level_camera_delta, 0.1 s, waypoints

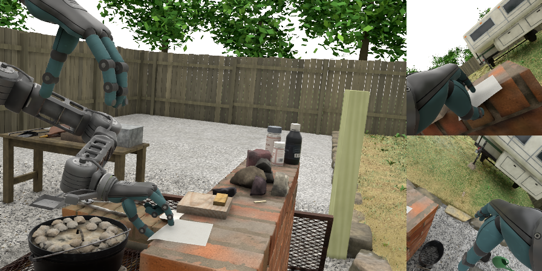R -165 41 552, 0 100 0, 96 0 -29, 96, tips 15 -12 123, 21 106 124, 4 106 125, -13 107 122. L -71 347 850, 61 79 -9, -78 62 11, 25, tips 15 -19 125, 15 -74 125, 6 -44 75, -10 -40 66. Base. Camera 1279, 1 16 99, 100 -8 0

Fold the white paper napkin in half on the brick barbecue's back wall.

R500500500 L508502498497500480495t500497499i500503500m500500500r500501500 B501500500
